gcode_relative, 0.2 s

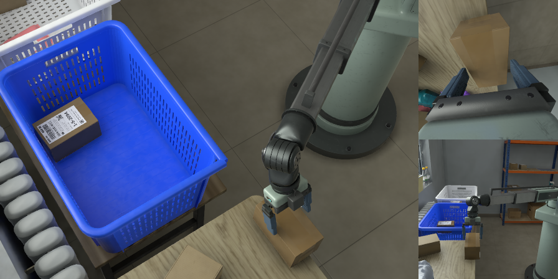R 227 902 850, -24 22 -95, -70 -72 0, 94. Camera 352 1481 2202, 7 -48 -87, -98 -19 3

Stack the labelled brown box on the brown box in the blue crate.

G91 G1 X-1.0 Y0.1 Z-4.3
